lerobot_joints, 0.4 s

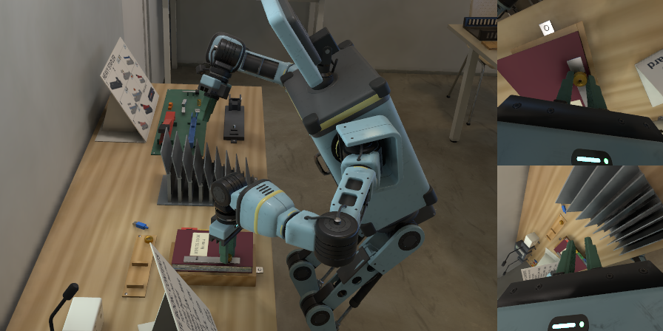R joints 123 42 -64 125 87 -89 -55, 457 -103 1066, 38 33 -86, -56 -66 -50, 18. L joints 107 67 -81 120 -95 91 13, 436 319 863, 0 0 -100, 64 76 0, 23. Torso joints 369. Base. Camera 633 1623 1916, -16 -85 -51, -99 16 4
{"right_j1.pos": 122.8, "right_j2.pos": 41.6, "right_j3.pos": -64.2, "right_j4.pos": 125.1, "right_j5.pos": 87.1, "right_j6.pos": -89.3, "right_j7.pos": -54.8, "right_grip.pos": 16, "left_j1.pos": 107.4, "left_j2.pos": 66.8, "left_j3.pos": -80.6, "left_j4.pos": 120.1, "left_j5.pos": -95.3, "left_j6.pos": 90.6, "left_j7.pos": 12.7, "left_grip.pos": 21, "t1.pos": 368.6, "forward.pos": 0.0, "left.pos": 0.0, "turn_left.pos": 0.0}

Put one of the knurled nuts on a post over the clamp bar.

{"right_j1.pos": 122.9, "right_j2.pos": 41.7, "right_j3.pos": -64.2, "right_j4.pos": 125.2, "right_j5.pos": 87.2, "right_j6.pos": -89.3, "right_j7.pos": -54.8, "right_grip.pos": 16, "left_j1.pos": 107.1, "left_j2.pos": 67.0, "left_j3.pos": -80.6, "left_j4.pos": 120.9, "left_j5.pos": -95.5, "left_j6.pos": 90.4, "left_j7.pos": 12.9, "left_grip.pos": 1, "t1.pos": 368.5, "forward.pos": 0.1, "left.pos": 0.0, "turn_left.pos": 0.0}
